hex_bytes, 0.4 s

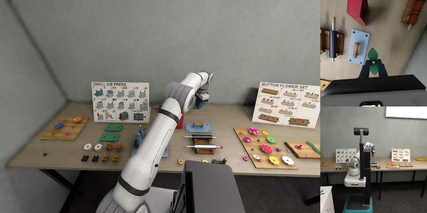R 267 542 670, 0 100 0, -31 0 95, 22. Base. Head -82 39. Camera 684, 0 63 78, 100 0 0

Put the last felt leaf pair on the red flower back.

7FA800800800800800DDA414808702800800
